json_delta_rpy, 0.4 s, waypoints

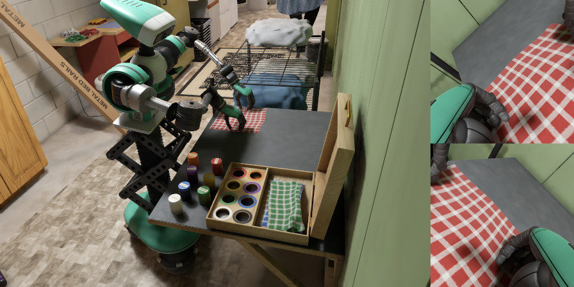R 407 97 16, 2 5 -100, 96 26 4, 32, tips 15 23 124, 21 69 125, 4 71 125, -13 67 122, -28 69 109. L 410 299 16, 3 -4 -100, -97 23 -4, 30, tips 15 -24 124, 21 -68 125, 4 -70 125, -13 -66 122, -27 -68 109. Base. Camera 776 -1253 837, -28 79 -55, 96 29 -8

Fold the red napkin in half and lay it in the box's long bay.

{"right": {"position": {"x": 4.8, "y": 0.3, "z": -2.1}, "rotation": {"roll": 0.0, "pitch": -0.1, "yaw": -0.1}, "grip": 0.27, "thumb": {"thumb_x": 0.0, "thumb_y": 1.1, "thumb_z": 0.2}, "index": {"index_x": 0.0, "index_y": -4.4, "index_z": -0.5}, "middle": {"middle_x": -0.1, "middle_y": -5.3, "middle_z": 0.0}, "ring": {"ring_x": 0.1, "ring_y": -1.8, "ring_z": 0.0}, "little": {"little_x": 0.1, "little_y": -1.8, "little_z": 0.0}}, "left": {"position": {"x": 4.1, "y": -0.1, "z": -2.2}, "rotation": {"roll": -0.1, "pitch": -0.1, "yaw": 0.0}, "grip": 0.23, "thumb": {"thumb_x": 0.0, "thumb_y": -2.5, "thumb_z": 0.2}, "index": {"index_x": 0.0, "index_y": 3.4, "index_z": 0.0}, "middle": {"middle_x": 0.2, "middle_y": 4.4, "middle_z": -0.1}, "ring": {"ring_x": 0.0, "ring_y": 1.7, "ring_z": 0.0}, "little": {"little_x": -0.1, "little_y": 1.7, "little_z": 0.0}}, "base": {"forward": 0.0, "left": 0.1, "turn_left": 0.0}}
